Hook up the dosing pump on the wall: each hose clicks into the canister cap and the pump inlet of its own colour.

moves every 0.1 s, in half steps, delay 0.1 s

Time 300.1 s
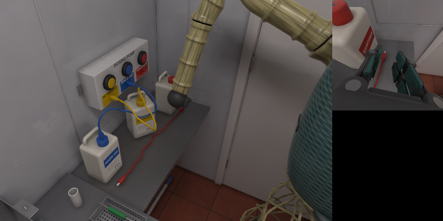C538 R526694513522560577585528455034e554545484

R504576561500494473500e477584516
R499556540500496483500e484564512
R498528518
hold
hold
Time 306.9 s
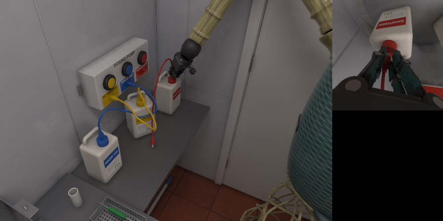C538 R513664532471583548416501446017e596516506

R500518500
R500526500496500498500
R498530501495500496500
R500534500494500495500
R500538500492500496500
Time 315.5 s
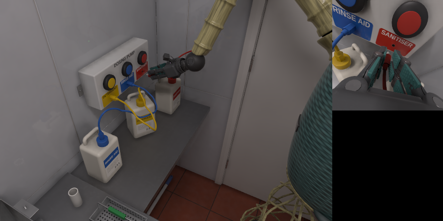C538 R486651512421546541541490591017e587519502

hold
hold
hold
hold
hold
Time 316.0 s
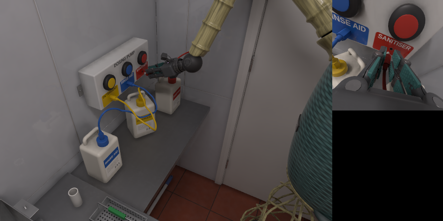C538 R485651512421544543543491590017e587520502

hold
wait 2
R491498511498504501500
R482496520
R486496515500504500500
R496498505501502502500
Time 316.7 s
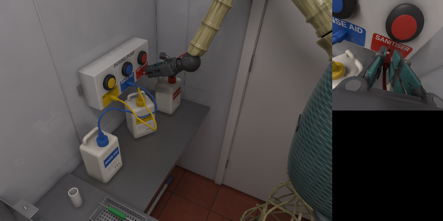C538 R483651514422545544545492589017e586521503

hold
hold
hold
hold
R499498498
hold
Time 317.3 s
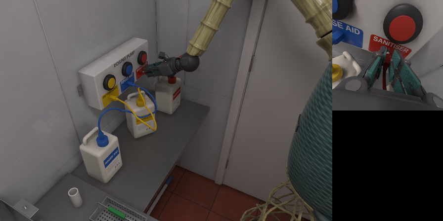C538 R482651515422544545546492589017e586521502

hold
hold
R497498502
R492498503
R487498506
R484500509
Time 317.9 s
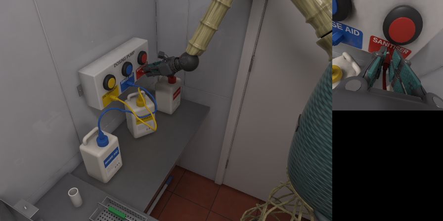C538 R481650516422544544546492589017e586521502

R476498512501498502500e490506497
R470498516503498505500
R472498515505500507500
R467498519503500508500
R467498519
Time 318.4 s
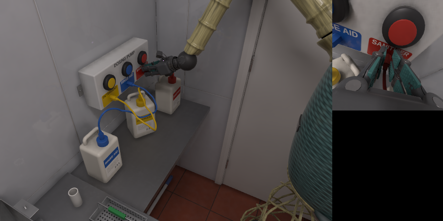C538 R479650517422544544545491589017e584522502

R478500513
R490498507502500503500
R502498499500500500500
R505498497
hold
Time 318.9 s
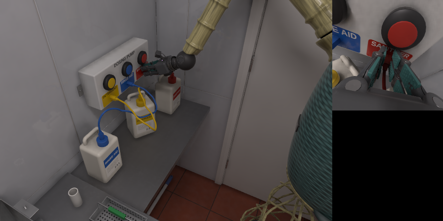C538 R478650517422545544545492589017e585521502

hold
hold
R505498497502500499517
hold
R503498498500500500500
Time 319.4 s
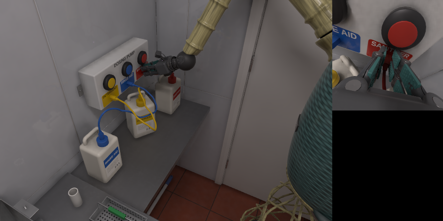C538 R478650517422544544545491589019e585522502

hold
R510498493
R529492482e514482495
R541476471508496497500e514464478
R538456461520490493500e507446451
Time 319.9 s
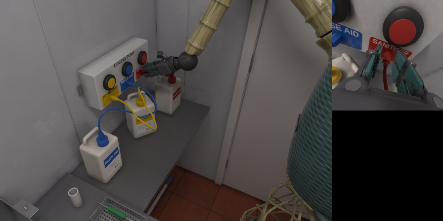C538 R482650515422544544545491589034e586520502

R529438450523488491512e508432431
R517424441517492493500e516426422
R515418441503500500520e531430437
R519422443485508506500e548440461
R524434454479510508513e558450481
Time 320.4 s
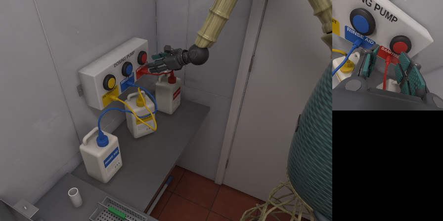C538 R489633502421542545539478589057e591503486

R526450472482508505500e552462490
R518468485490504502500e537476494
hold
hold
R498500501
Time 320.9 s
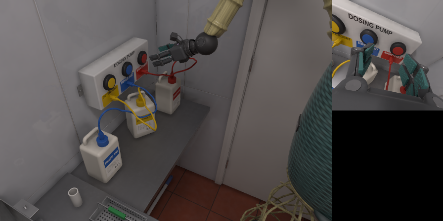C538 R494621495422544544545491589070e602494483

hold
hold
hold
hold
R502498499
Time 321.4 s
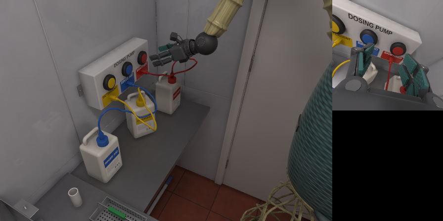C538 R494621495422544544545491589070e602494483

R502498499
hold
hold
hold
hold
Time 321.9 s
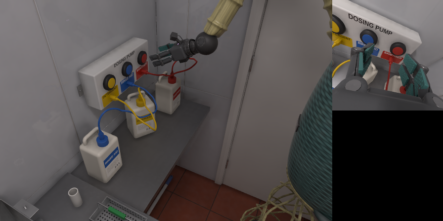C538 R494621495422544544545491589070e602494483

hold
hold
hold
hold
hold
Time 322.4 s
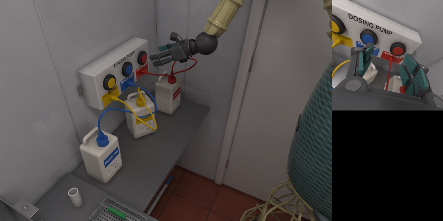C538 R494621495422544544545491589070e602494483

hold
hold
hold
hold
hold
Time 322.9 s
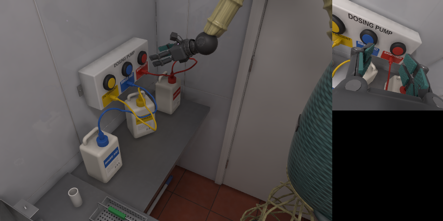C538 R494621495422544544545491589070e602494483

done
